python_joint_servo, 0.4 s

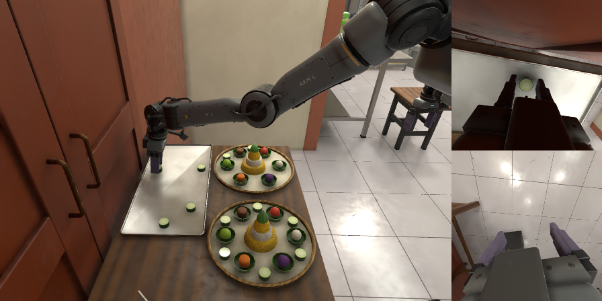R joints 0 0 16 100 -1 -100 -14, 418 -349 851, 0 0 -100, 0 -100 0, 94. L joints 27 34 38 37 -6 -71 33, 419 746 831, 4 15 -99, 97 -25 0, 43. Torso joints 525. Base. Camera -469 709 1462, 81 -20 -55, -24 -97 0
right.servo_j([-0.001, -0.005, 0.273, 1.745, -0.026, -1.743, -0.247])
right.gripper.move(0.094)
left.servo_j([0.474, 0.592, 0.671, 0.643, -0.109, -1.240, 0.569])
left.gripper.move(0.043)
torso.move(0.525)
base.move(0.000, 0.000, 0.000)

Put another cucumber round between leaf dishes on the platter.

left.servo_j([0.479, 0.594, 0.667, 0.624, -0.106, -1.224, 0.568])
left.gripper.move(0.026)
